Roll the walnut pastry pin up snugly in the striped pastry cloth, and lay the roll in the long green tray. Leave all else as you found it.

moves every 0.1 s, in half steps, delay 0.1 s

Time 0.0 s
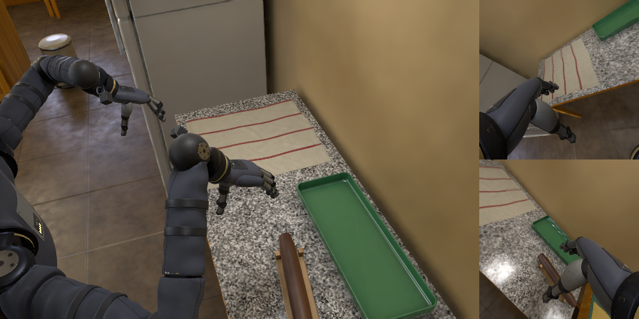C542 R488667406500600500586500551096t515488623i521606624m504606625r487607622l472604602e457665328 L417674489500600500414500449096t515512623i521394624m504394625r487393622l472396602e341649532

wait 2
R504504500500502500500
R513512500500506500500e497492490
R521522498498510501500e496482488
R528530497497512499500e495482482
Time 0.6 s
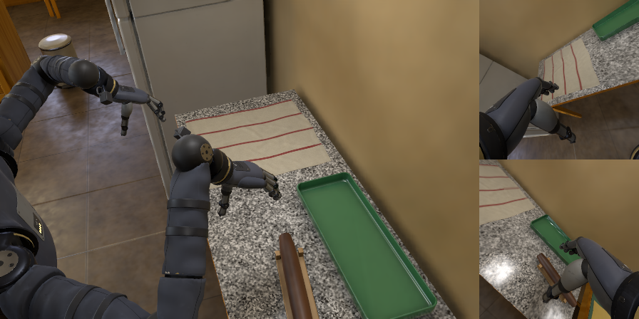C542 R490669406500600500588500548096t515488623i521606624m504606625r487607622l472604602e457664327 L417674489500600500414500449096t515512623i521394624m504394625r487393622l472396602e341649532

R535538493499514498500e494484480
R543544484500518500500e489480474 Le500500500
R548552475500522500500e487478471
R551556464500522500500e486480469 Le499498498
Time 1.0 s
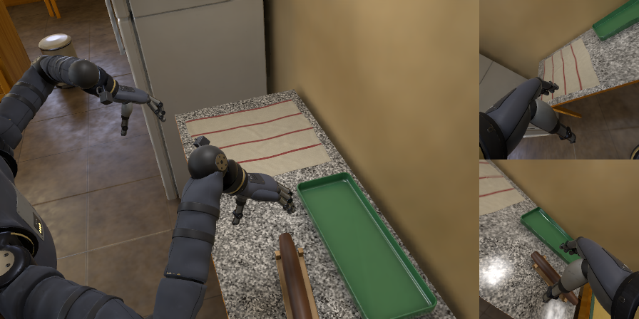C542 R499678403500600499593501537096t515488623i521606624m504606625r487607622l472604602e455660323 L417674489500600500414500449096t515512623i521394624m504394625r487393622l472396602e341649532

R550558458501522497500e484480470
R547558452502522499500e483488468
R543554448502522499500e483484473
R536550449502520499500e484486474
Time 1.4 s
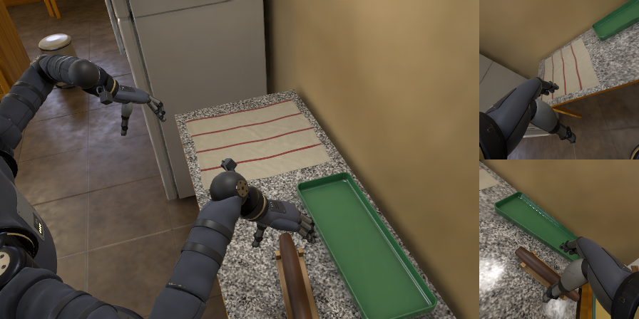C542 R509691394500600499598501522096t515488623i521606624m504606625r487607622l472604602e452656317 L417674489500600500414500449096t515512623i521394624m504394625r487393622l472396602e341648532

R530542455502516499500e486492478
R522534464500512500500e493498486
R514522475500508500500e495502491
R507510487e497498495
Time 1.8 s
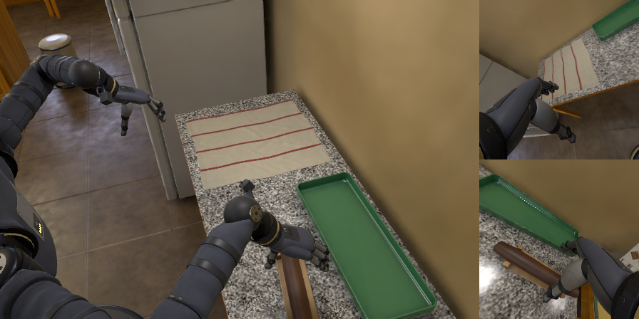C542 R515699385500600500599500511096t515488623i521606624m504606625r487607622l472604602e450654312 L417673489500600500414500449096t515512623i521394624m504394625r487393622l472396602e341648532

Re498498496 Le502506499
hold
hold
hold
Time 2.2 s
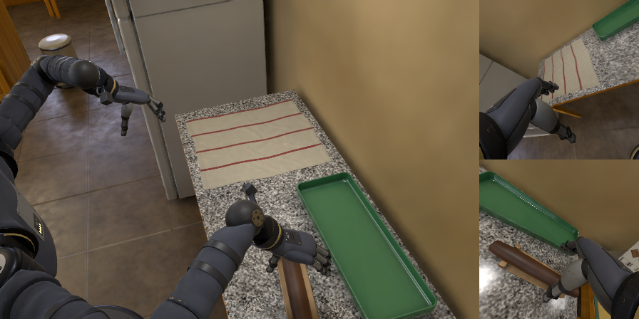C542 R515700384500600500600500510096t515488623i521606624m504606625r487607622l472604602e449654312 L417674489500600500414500449096t515512623i521394624m504394625r487393622l472396602e341649532

R498510501t500507501i500493501m500492500r500493500l500495503 L496516518500506500500t500493501i500507501m500508500r500508500l500505503
R496520502t500512501i500488501m500488500r500488500l500491505 L493534538500514500500t500489501i500512501m500512500r500512500l500509505
R496530502t500512501i500487501m500488500r500488500 L488552558500522500500t500488501i500513501m500512500r500512500
R498536501t500512500i500488500m500488500r500488500l501490504 L486562568500526500500t500487500i500512500m500512500r500512500l501510504
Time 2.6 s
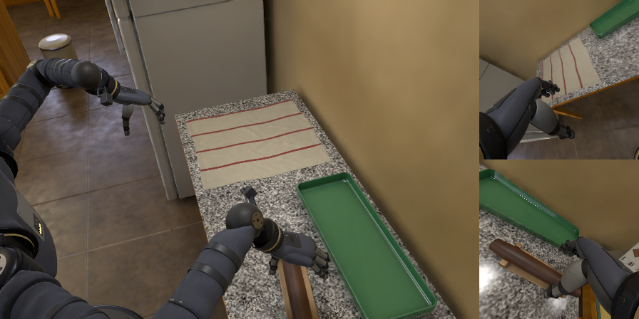C542 R515703384500600500600500510085t515497624i521596626m504597625r488598622l472598606e449655312 L416678494500600500410500456085t515504624i521404626m504403625r488402622l472402606e336652534

R500542500t500512500i500489500m500488500r500488500l501490503 L485566574500528500500t500488500i500511500m500512500r500512500l501510503
R500544500t500513500i500489500m500488500r500488500l501491502 L487568575502530499500t500487500i500511500m500512500r500512500l500509502
R500542500t500513500i500489500m500488500r500488500l500487501 L490568571502530499500t500495500i500501500m500501500r500506500l500506501
R500540500t500511500i500488500m500488500r500488500l500488500 L493564567499530498500t500486499i500506500m500503500r500505500l500505500
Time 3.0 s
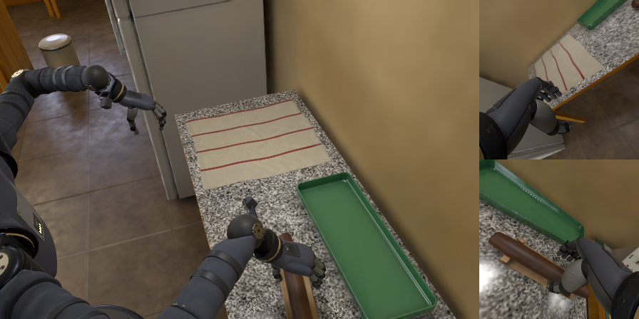C542 R515712384500600500600500510057t515511624i521582626m504583625r488583622l473586609e449657312 L413693510499600500403500476057t515489624i521418626m504417625r488417622l472414609e319661535

R500540500t500510500i500488500m500488500r500488500l500489500 L493550556499524498500t500501500i500501500m500501500l500504500
R500540500t500509500i500487500m500488500r500488500l500489500 L496536540500518500500t500490499i500508499m500506499
R500530500t500509500i500494500m500495500r500495500l500496500 L499520519500510500500t500503500i500501500m500503500
R499522498t500504499i500496499m500499499r500499500l500494500 Lt500493500i500504500
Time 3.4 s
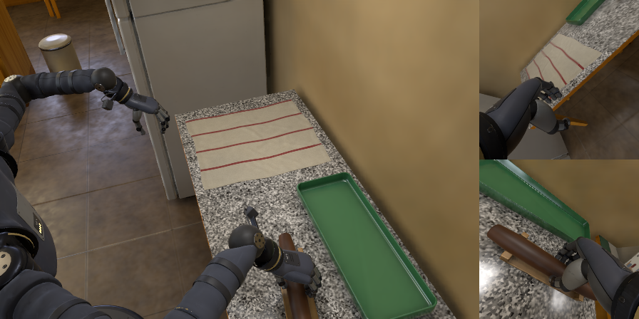C542 R515719385501600500600499510036t515520625i521571626m504571626r487570622l473571610e450660312 L412703521500600500400500492047t515482624i521422625m504419625r488420622l472418609e310665534

R496520497t502518495i500491497m500497498r500498499 L500500500t500504500i500498500
Rt503530491i499485495m500493497r500496499 Lm500501500
Rt503532490i499482495m500491497 Lt500505500
Rt503532490i499482495m500491497
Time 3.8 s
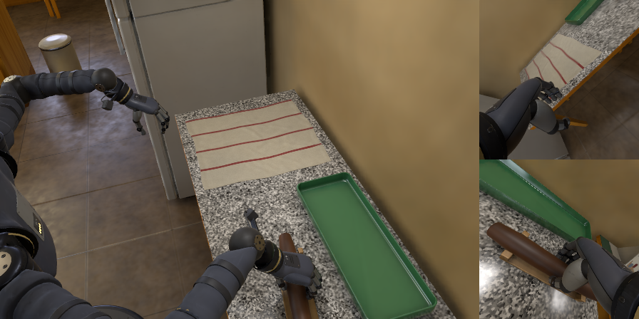C542 R515721385501600500599499510037t515520624i521571625m504572625r487571622l473567609e450660312 L412703521500600500400500493049t515484624i521421625m504420625r488420622l472418609e310665534

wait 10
L502500499
hold
hold
R498482496
R496454502
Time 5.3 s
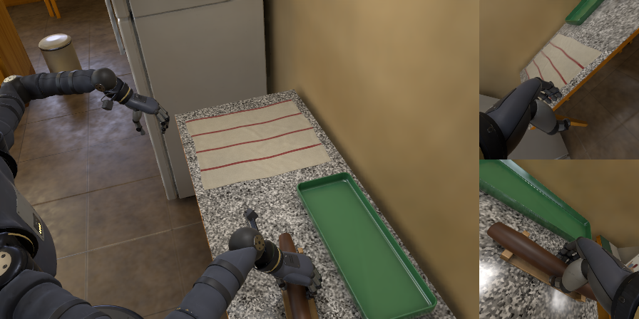C542 R515721384500600500599500510037t515520624i521571625m503572625r487571622l473567609e450660312 L412703521500600500400500493050t515486624i521421625m504421625r488420622l472418609e310665534

R489432522
R474430545
R459454572e521478541
R449482592500502500500e529478559
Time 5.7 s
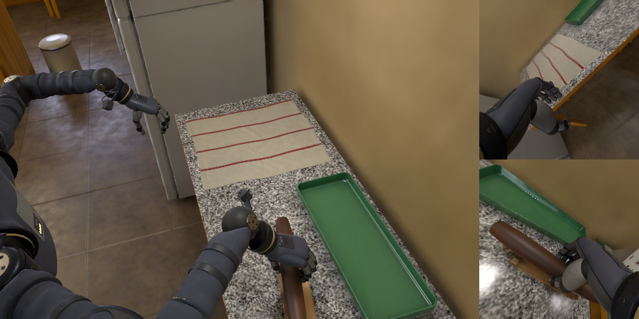C542 R511708391500600500600500510037t516520624i521572625m503572625r487570622l473567609e451657314 L412703521500600500400500493050t515486624i521421625m504421625r488420622l472418609e310665534

R444498600t501532490m501491498
R444500600 L500502500
R443500598
R445498597
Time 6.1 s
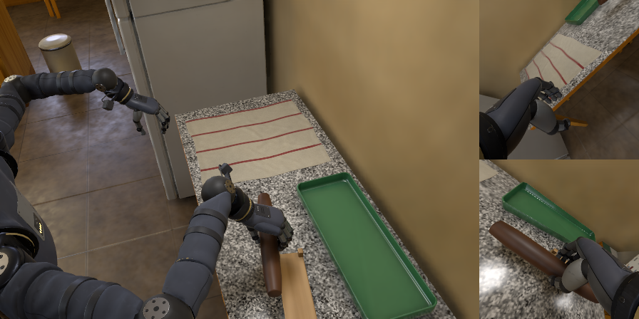C542 R500708412500600500600500509037t516520624i521572625m504572625r487570622l473567609e457654328 L412703521500600500400500493050t515486624i521421625m504421625r488420622l472418609e310665534

R445498597
R443500598500502500500
R443500598t500532490r501495499
R444498600
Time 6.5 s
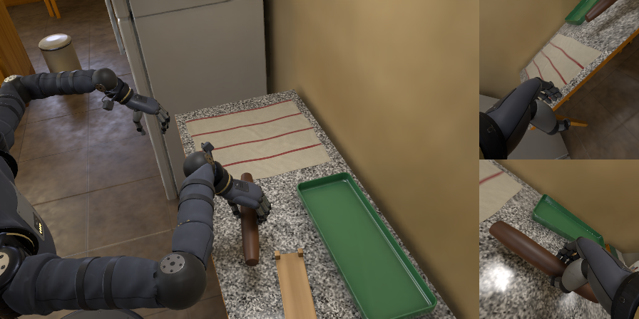C542 R488708433500600500600500508037t516520624i521572625m504572625r487570622l473567609e461653347 L412703521500600500400500493050t515486624i521421625m504421625r488420622l472418609e310665534

R444498600
R445500597
R447500592
R450498585
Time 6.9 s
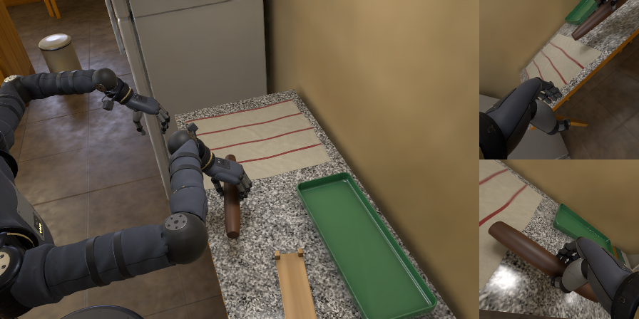C542 R476708455500600500600500508037t515520624i521571625m504572626r487571622l473567609e461653369 L412703521500600500400500493050t515486624i521421625m504421625r488420622l472418609e310665534

R459498569
R472498549500502500500
R486498525
R495498507502500499500
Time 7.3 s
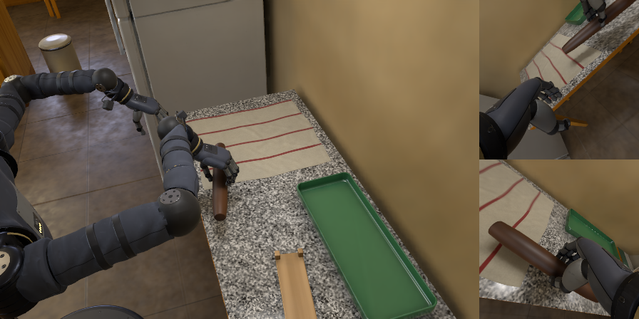C542 R469708468500600499600500507037t515520624i521571625m504572626r487571622l473567609e456653386 L412703521500600500400500493050t515486624i521421625m504421625r488420622l472418609e310665534

hold
hold
hold
R500498500
B503500501
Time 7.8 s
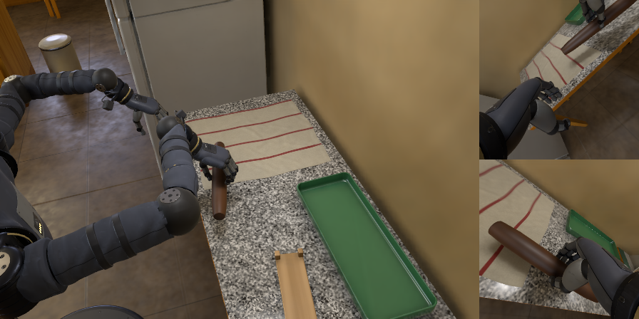C542 R468708468500600500600500507037t515520624i521571625m504572626r487571622l473567609e456654386 L412703521500600500400500493050t515486624i521421625m504421625r488420622l472418609e310665534

Rt499532490 B513500505
B527500510
B540501515
B550501519
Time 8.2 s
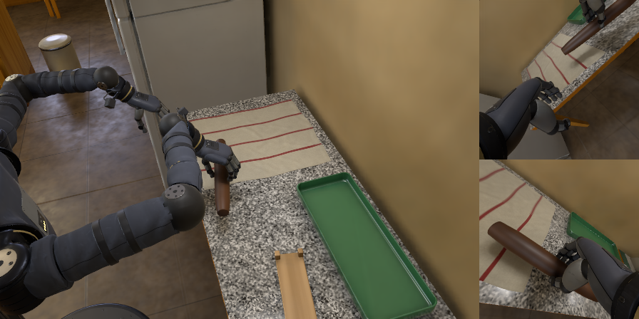C542 R471708473501600501600499509037t514520624i521571625m504572626r487571622l473567609e461654391 L415703524500600500400500491050t515486624i521421625m504421625r488420622l472418609e313665537

B558501522
R498498501 B561501523
B561501524
L498500501 B558501522
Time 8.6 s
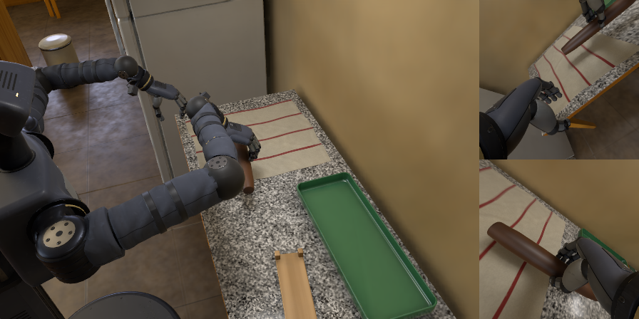C542 R487708494500600500599500515037t514520624i521571625m504572626r487571622l473567609e481654412 L427703542500600500401500485050t515486624i521421625m504421625r488420622l472418609e324665548

B551501519
R499496498t501531490r501494498 L499498498 B541501515
B528500510
B514500505
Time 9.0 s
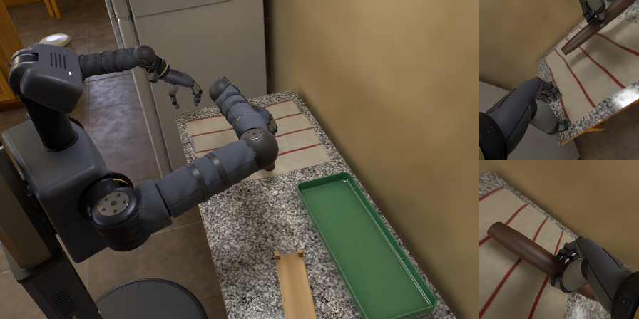C542 R500709515500600500598500521037t514520624i521571625m504572626r488571622l473567609e498654432 L437704560500600499402500479050t515486624i521421625m504421625r488420622l472418609e334665558

hold
Rr500495499
hold
hold
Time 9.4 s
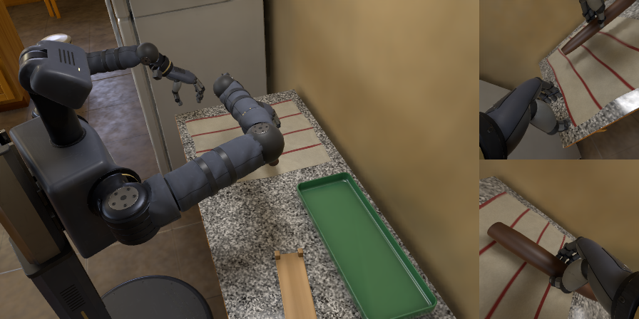C542 R501708518500600500598500522037t514520624i521571625m504572626r488571622l473567609e501654435 L439703562500600500402500478050t515486624i521421625m504421625r488420622l472418609e335665560

R481504512500498500500
R457508521
R434512530500496500500
R425516537500494500500
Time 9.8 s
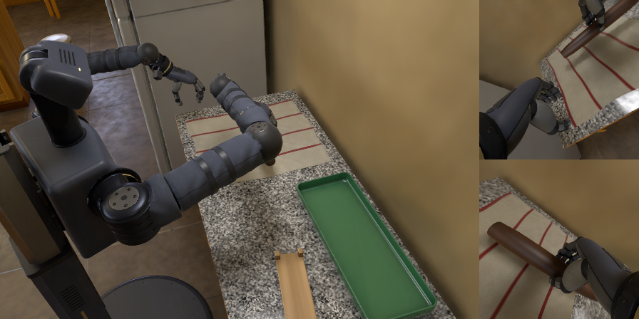C542 R497709520500600500597500523037t514520624i521571625m504572626r488571622l473567609e499654438 L439703562500600500402500478050t515486624i521421625m504421625r488420622l472418609e335665560

R428522536500494500500
R442526528500494500500
R460532519
R474536511
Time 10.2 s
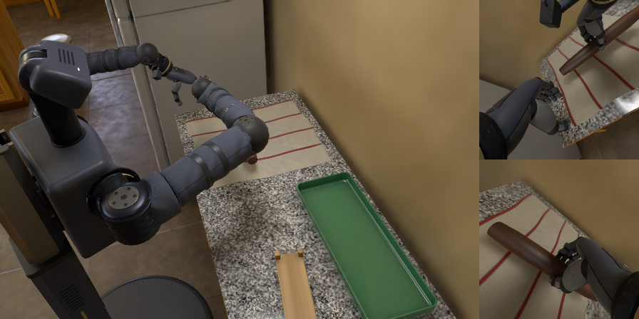C542 R483714528500600500596500527037t514520624i521571625m504572626r488571622l473567609e492657448 L439703562500600500402500478050t515486624i521421625m504421625r488420622l472418609e335665560

R488538507
R495536503
R499522498t502531491
hold
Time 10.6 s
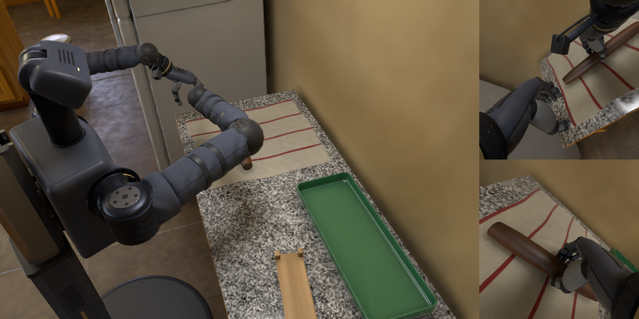C542 R479722530500600500596500527037t514520624i521571625m504572626r488571622l473567609e490661451 L439703562500600500402500478050t515486624i521421625m504421625r488420622l472418609e335665560

R499508498
hold
Rt501524494i500486497m500493498r500496499
Rt500508498i500495499m500497499r500499500
Rt500499500i500501500m500501500r500501500l500501500
Rt500498500i500502500m500502500r500502500l500503500
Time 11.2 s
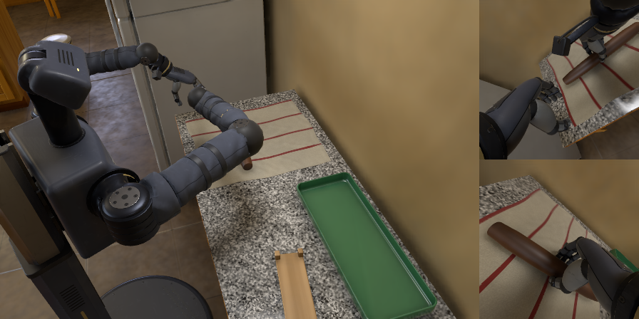C542 R479722530501600500596499527038t514519624i521572626m504572625r487571622l473567609e490661451 L439703562500600500402500478050t515486624i521421625m504421625r488420622l472418609e335665560

Rt500497500i500503500m500504500r500503500l500504500
Rt500497500i500504500m500505500r500504500l500505500
Rt500495500i500507500m500506500r500507500l500513500
Rt501497500i500505500m500504500l500510500
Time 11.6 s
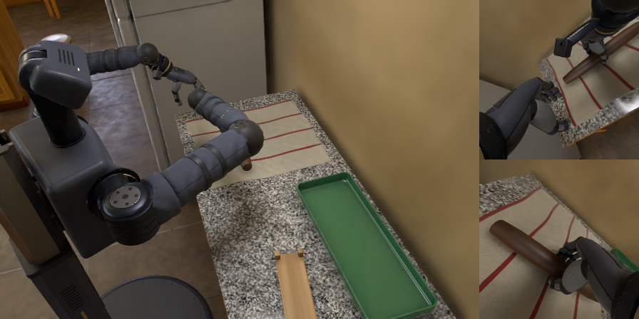C542 R479724530500600500596500527046t514515624i521576626m504577626r487575622l472572610e490662451 L439703562500600500402500478050t515486624i521421625m504421625r488420622l472418609e335665560

Rt501499500i500502500l500508500
Rr500501500
hold
R500498500
R500492500
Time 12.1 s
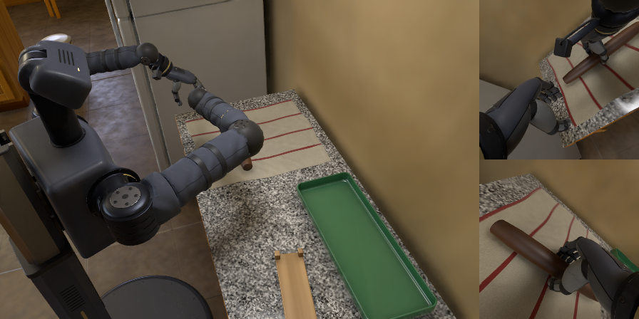C542 R479723529500600500596500527051t515513624i521579626m504580626r487580622l472582610e490662451 L439703562500600500402500478050t515486624i521421625m504421625r488420622l472418609e335665560

R500470500
R496448493
R485448467
R469466437500502500500 L501502497
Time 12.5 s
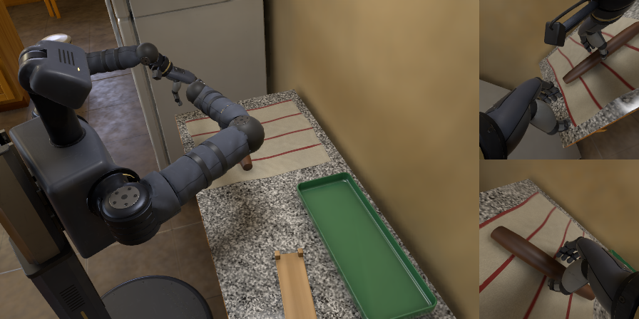C542 R479716528500600500596500527051t515514624i521579626m504580626r487580622l472582610e490658450 L439703562500600500402500478050t515486624i521421625m504421625r488420622l472418609e335665560

R460488415498504501500e528496467 L511518487
R454504404498504501500e529502464 L521536475
R453512403498504501500e521484471 L525550471500498500500
R454516404e513466477 L527556470
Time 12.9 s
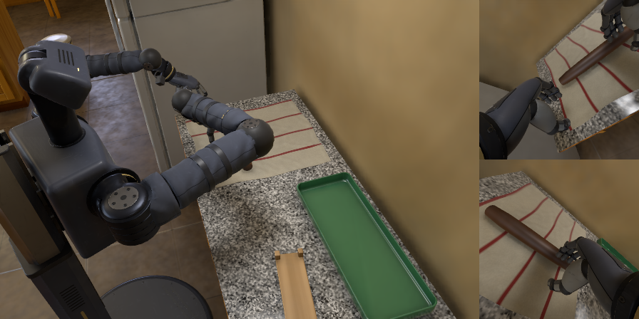C542 R470714510500600501597500525051t515514624i521579626m504580626r487580622l472582610e496656443 L441709558500600500402500478050t515486624i521421625m504421625r488420622l472418609e337666561

R461522421498504501500e503466489 L519552476
R470528439e502490495 L512548485
R479536461e499514503 L508542494
R489542479e500522504 L504542495
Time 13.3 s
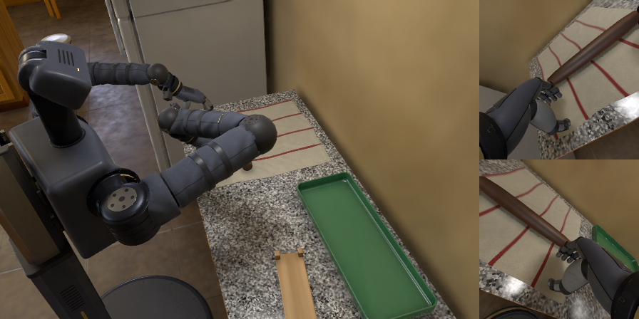C542 R462719495500600501597500523051t515514624i521579626m504580626r487580622l472582610e498651440 L445720554500600500403500477050t515486624i521421625m504421625r488420622l472418609e342670562

R495544491 L501540497
R498540496 L499538498
R499524498 L500520500
Rt500501500
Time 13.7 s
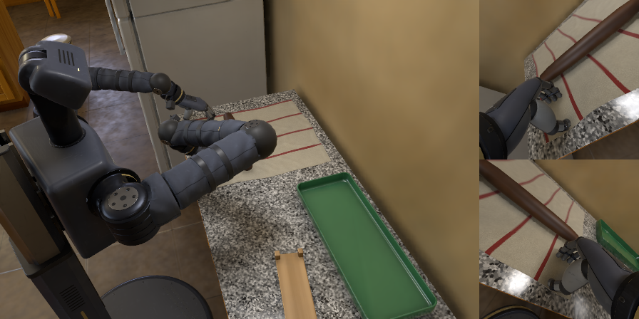C542 R461726493500600500597500523051t515514624i521579625m504579625r487580622l472582610e498655441 L446727553500600500403500477050t515486624i521421625m504421625r488420622l472418609e342673561

R500512500498500501500 L501510502m500499500
hold
Rt500504501i500496500m500496500r500496500l500498500 Lt501495500i500504500m500504500r500504500l500504500
Rt500505500i500495500m500495500r500495500l500497500 Li500505500r500505500
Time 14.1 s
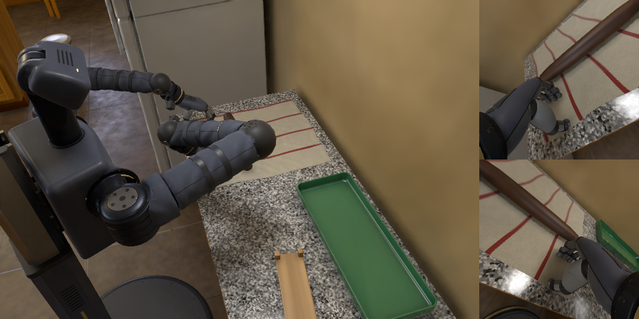C542 R461726493501600501597499523051t515514624i521579625m504580625r487580622l472582610e497655441 L446727553500600500403500477050t515486624i521421625m504421625r488420622l472418609e343673561

Rr500495500 Lr500505500l500505500
Rt500505500i500495500m500495500r500495500l500497500 Lt500495500i500504500m500504500r500505500l500505500
Ri500495500m500495500r500495500l500497500 Li500505500m500504500r500505500l500505500
Rt500504500i500495500r500495500 Lm500504500r500505500l500505500
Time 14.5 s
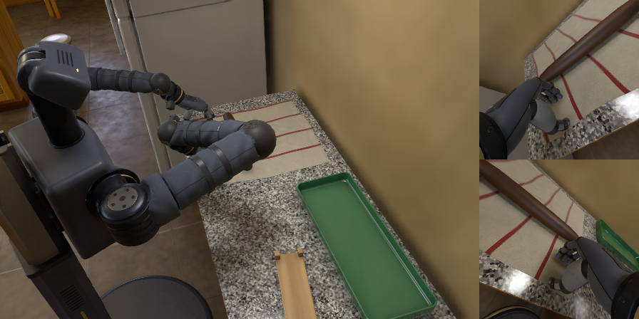C542 R461726493500600501597500523043t515517624i521575626m504575625r487573622l472579610e497655441 L446727553500600500403500477043t515484624i521425625m504426625r488427622l472425609e343673561

Rt500505500i500494500m500495500r500495500l500497500 Lt501496500i500504500m500504500r500505500l500505500
Rm500495500r500495500l500497500 Lt501495500i500505500m500504500r500505500l500505500
Rt500505500i500494500m500495500r500495500l500497500 Lm500504500r500505500l500505500
Rt500505500i500494500m500495500r500495500l500497500 Lt500495500i500505500m500504500r500505500l500505500
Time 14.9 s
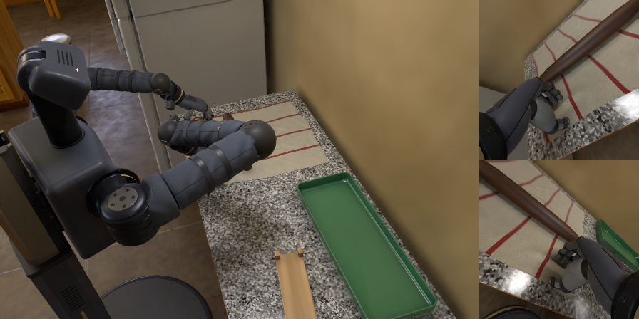C542 R461726493500600501597500523036t515519624i521571626m504569625r487567622l472575610e497655441 L446727553500600500403500477036t515481624i521429625m504431625r488433622l472431609e343673561

Rt500505500i500494500m500495500r500495500l500496500 Lt500495500i500505500m500504500r500505500l500505500
Rt500505500i500494500m500495500r500495500l500496500 Li500505500m500504500r500505500l500506500
Rt500505500i500493500m500495500r500495500l500495500 Lt500495500i500506500m500504500r500505500l500506500
Rt500505500i500493500m500495500r500495500l500494500 Lt500495500i500506500m500504500r500505500l500506500
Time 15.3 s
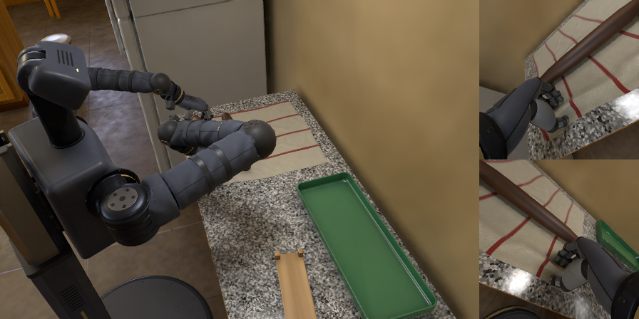C542 R461726493500600501597499523027t514523624i521566626m504563625r487561622l472570610e497655441 L446727553501600500403500477028t515478624i521433626m504436625r488439622l472438609e343673561

Rt501506500i500497499m500495500r500494500l500494500 Lt500495500i500506500m500504500r500505500l501506500
Rt501506500m500495500r500494500l501494499 Lt501495500i500506499m500504500r500505500l501506500
Rt500506500m500495500r500494500l501493499 Lt501495500i500507499m500504500r500505500l500506500
Rt500506500i500501500m500495500r500494500l500494500 Lt500494500i500506500m500504500r500505500l500506500
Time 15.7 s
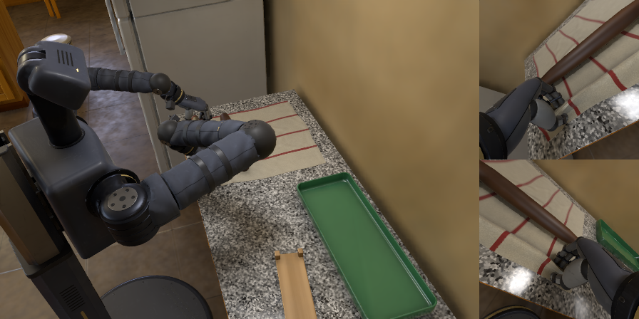C542 R461726493500600501597500523017t515528625i521563625m504557625r487554622l472563609e497655441 L446727553501600500403501477019t515474624i521439625m504441625r488445622l473445609e343673561

Rt500501500m500495500r500494500 Lt500494500m500504500r500505500l500505500
Rm500495500l500496500 Lt500494500i500505500m500505500r500506500
Rm500494500l500494500 Lt500494500i500506500m500505500
Rm500495500 Lt500494500i500506499m500505500
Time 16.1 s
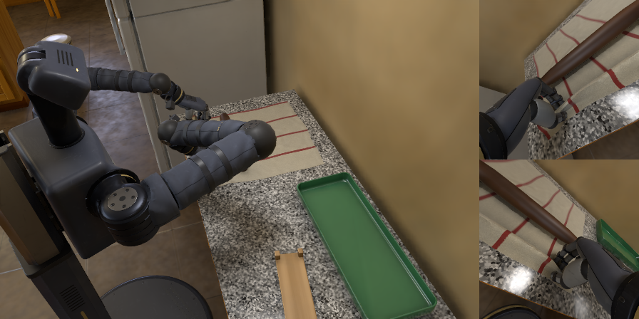C542 R461726493500600500597500523013t514529625i521563625m504551625r487548622l472557609e497655441 L446727553500600500403500477007t515468624i521445626m504446625r488451622l472451610e343673561

Rt501507499i500498500m500500499r500504500l500498500 Lt500494500i500507499m500505500
Rt502514497i500494499m501499499 Lt500494500i500506498m500505500
Rt502520495i500491498m501498498r500503500l501500500 Lt501496499i500502499m500501499
Rt502517495m500496499 Lt502488496i499506497m500503498
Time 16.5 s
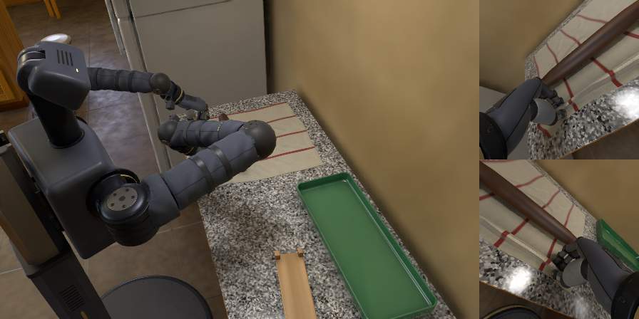C542 R461727493500600500597500523003t515537623i521560625m504548624r487551622l472554609e498655441 L446726553501600500403500477000t514464625i522450625m504451626r488453622l472451609e343673561

Ri500494498m500496499r500499500l500498500 Lt502481493i498510496m500505497
Rt501511496r500498500 Lt502480493i498511496
Rt501511496m501495499l500498500
Ri499497499
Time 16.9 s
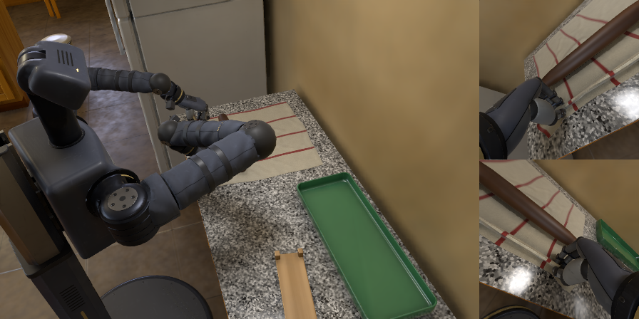C542 R461727493500600500597500523000t516540623i521555623m504548624r487550622l472552609e497656441 L446727553500600500403500477000t514463624i520450625m503451625r488453622l472451609e343673561

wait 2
R497500499t500512495 L496502502
R493490499i500497499 L491492500
R482480496i500496499r500499500l500499500 L481480499
R470472491t500512496 L469472494
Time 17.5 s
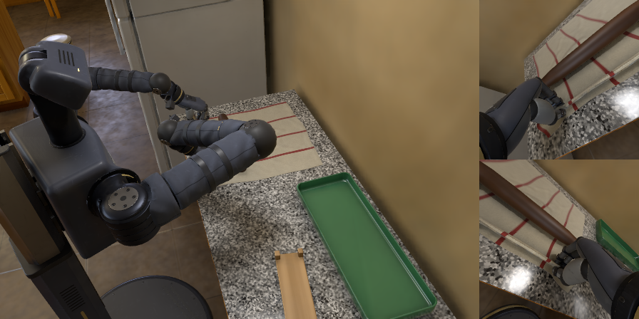C542 R460726493500600500597500523000t517540623i520555623m505548625r487549622l473551609e497655441 L445726553500600500403500477000t514462624i520449626m503451625r488453622l472451609e342673561

R458470488e478466523 L458470488
R453472489e468458530 L451472489
R459476490t500512495m500494497r500499500l500499500e470454525 L457476491
R468480490i500495498e473454517 L467480493
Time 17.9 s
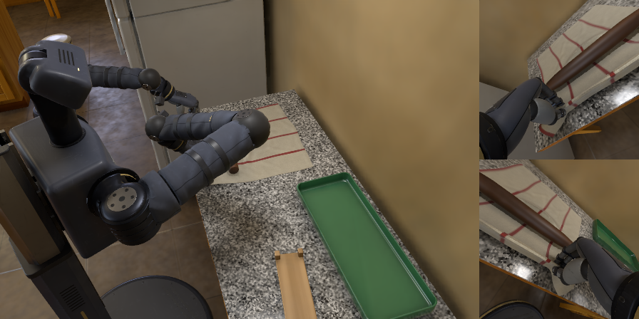C542 R452720491500600500597500523000t517541623i520555624m505548626r487548622l472550609e493649446 L437720551500600500403500477000t514462624i520449626m503451625r488453622l472451609e334669559

R483488493e482472509 L482488496
hold
hold
hold
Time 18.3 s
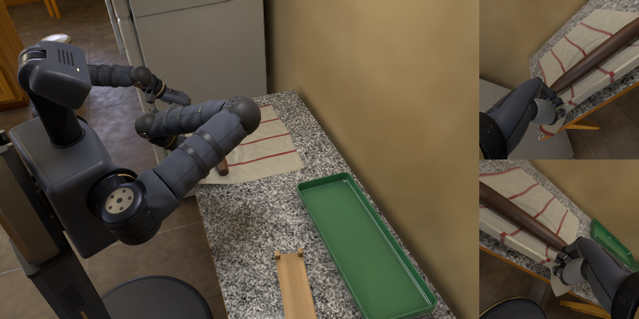C542 R448717490500600500597500523000t517541623i521555624m504548626r487547622l472549609e489643448 L432717550500600500403500477000t514462624i520449626m503451625r488453622l472451609e329667558

L500500500
R502498499 L503496501
R518486504 L521484505
R541474510 L542472512
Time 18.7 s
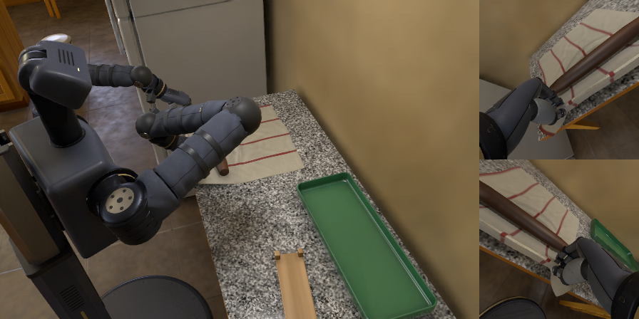C542 R448717490500600500597500523000t517541623i521555624m504548626r487547622l472549609e489643448 L433717550500600500403500477000t514462624i520449626m503451625r488453622l472451609e329667558

R565466516 L565466516
R582466518 L583466520
R592480519 L593482521e592500519
R595500522 L597498521
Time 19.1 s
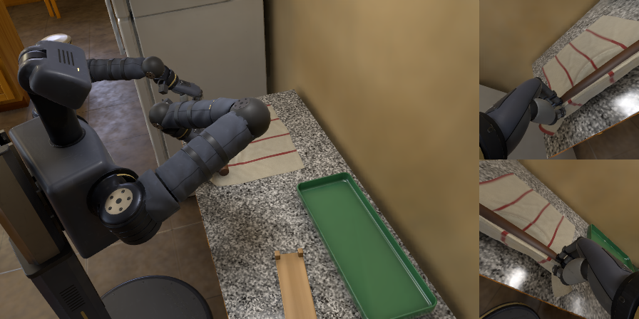C542 R461710493500600500597500523000t517541623i521555624m504548626r487547622l472549609e495639439 L445710554500600499403500477000t514462624i520449626m503451625r488453622l472451609e343668562

R594510523 L594510523
R585516520 L586516522
R569522515 L570520517
R551528511 L554526512
